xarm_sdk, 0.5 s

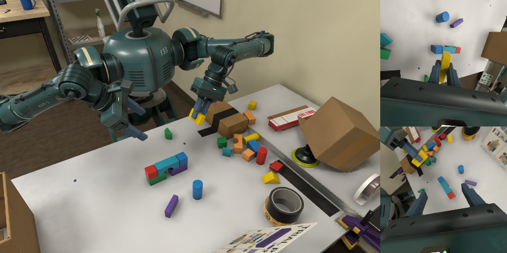R 442 -174 298, 7 62 -78, 91 -35 -20, 84. L 412 35 226, 9 -49 -87, -11 -87 48, 16. Base. Camera 999 -353 744, -67 41 -63, 52 85 0
right.set_servo_cartesian([441.7, -174.2, 297.9, -165.7, -36.6, 60.3])
right.set_gripper_position(650)
left.set_servo_cartesian([412.1, 34.6, 225.7, 150.8, -7.4, -2.9])
left.set_gripper_position(124)
base.move(0.0, 0.0, 0.0)

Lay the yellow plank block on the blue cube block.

right.set_servo_cartesian([435.2, -55.5, 321.1, -188.8, -49.8, 103.0])
left.set_servo_cartesian([430.6, 19.3, 274.2, 140.9, -6.5, 7.4])
left.set_gripper_position(1)
base.move(-0.1, 0.0, 0.0)
